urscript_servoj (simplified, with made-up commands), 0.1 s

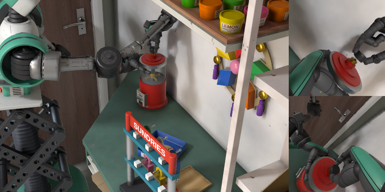R joints 88 14 -54 50 98 -99 -69, 568 -41 287, 1 1 -100, -30 95 1, 14, tips 15 26 124, 15 64 126, 7 45 63, -11 43 56, -22 42 51. L joints 32 11 -58 101 -48 -71 155, 566 -39 198, 85 -51 -15, -52 -85 -2, 96, tips 15 14 122, 21 -111 120, 4 -110 125, -13 -109 120, -29 -104 103. Torso joints 280. Base. Camera 72 -1568 1147, 24 79 -57, 96 -29 0
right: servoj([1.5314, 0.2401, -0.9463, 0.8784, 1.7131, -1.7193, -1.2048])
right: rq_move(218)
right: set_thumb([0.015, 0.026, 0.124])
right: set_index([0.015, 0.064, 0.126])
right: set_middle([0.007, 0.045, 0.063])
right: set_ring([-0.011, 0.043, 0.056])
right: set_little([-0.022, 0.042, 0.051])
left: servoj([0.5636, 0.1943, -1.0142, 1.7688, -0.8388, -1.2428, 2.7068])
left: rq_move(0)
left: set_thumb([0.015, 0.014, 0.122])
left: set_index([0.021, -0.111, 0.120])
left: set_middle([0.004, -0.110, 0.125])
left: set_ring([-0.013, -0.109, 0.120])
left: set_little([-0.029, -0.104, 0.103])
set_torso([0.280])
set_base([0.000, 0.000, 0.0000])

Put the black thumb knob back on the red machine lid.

right: servoj([1.5322, 0.2387, -0.9467, 0.8755, 1.7128, -1.7195, -1.2060])
right: rq_move(255)
right: set_thumb([0.016, 0.040, 0.121])
right: set_index([0.017, 0.049, 0.121])
right: set_ring([-0.010, 0.043, 0.056])
left: servoj([0.5590, 0.1928, -1.0118, 1.7629, -0.8387, -1.2368, 2.7203])
left: rq_move(4)
left: set_thumb([0.013, -0.011, 0.126])
left: set_index([0.020, -0.105, 0.122])
left: set_middle([0.006, -0.094, 0.126])
left: set_ring([-0.013, -0.100, 0.122])
left: set_little([-0.029, -0.102, 0.103])
